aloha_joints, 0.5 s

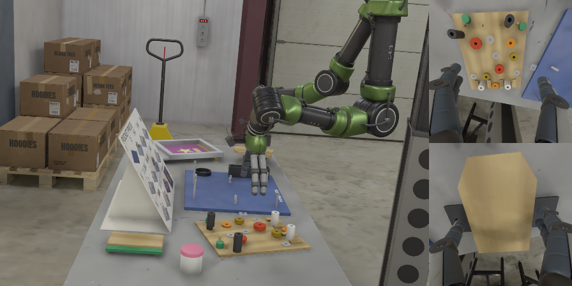R joints 28 17 61 33 -102 56, 493 -376 51, 0 0 -100, 11 -99 0, 123, tips 0 -71 146, 12 70 147, -12 70 147. L joints 40 -11 112 41 -105 89, 356 357 156, 0 0 -100, 49 -87 0, 126, tips 0 75 145, 12 -74 147, -12 -74 147. Torso joints 835. Base. Camera 101 1660 587, 26 -93 -24, -95 -29 8
[0.693, -0.186, 1.948, 0.716, -1.833, 1.554, 1.00, 0.000, 0.075, 0.145, 0.012, -0.074, 0.147, -0.012, -0.074, 0.147, 0.494, 0.303, 1.068, 0.574, -1.776, 0.969, 0.98, 0.000, -0.071, 0.146, 0.012, 0.070, 0.147, -0.012, 0.070, 0.147, 0.835, 0.000, 0.000, 0.000]

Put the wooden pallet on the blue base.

[0.693, -0.186, 1.948, 0.716, -1.833, 1.554, 1.00, 0.000, 0.075, 0.145, 0.012, -0.074, 0.147, -0.012, -0.074, 0.147, 0.494, 0.303, 1.068, 0.574, -1.777, 0.969, 0.78, 0.000, -0.054, 0.146, 0.012, 0.056, 0.147, -0.012, 0.053, 0.147, 0.835, 0.000, 0.000, -0.001]
